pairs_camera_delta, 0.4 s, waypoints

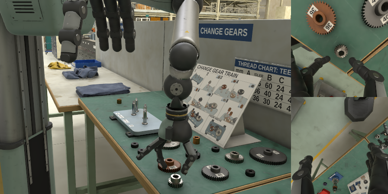R -68 -74 395, -2 97 25, 28 -24 93, 126, tips 0 -75 145, 23 74 147, 0 74 147, -23 74 147. L 82 197 806, -2 97 25, 87 14 -47, 44, tips 0 32 145, 23 -103 129, 0 -30 147, -23 -103 129. Base. Camera 450, 2 -97 -25

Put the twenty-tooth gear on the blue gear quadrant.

R: position x=+0 y=+0 z=+0 rotation rx=-0.1 ry=+0.0 rz=+0.0 | L: position x=+4 y=+26 z=+10 rotation rx=-0.1 ry=+0.0 rz=+0.0 grip=-16 thumb thumb_x=+0 thumb_y=-9 thumb_z=+0 index index_x=+0 index_y=-1 index_z=-1 middle middle_x=+0 middle_y=+9 middle_z=+0 ring ring_x=+0 ring_y=-1 ring_z=-1 | base forward=+0 left=+0 turn_left=+0.0
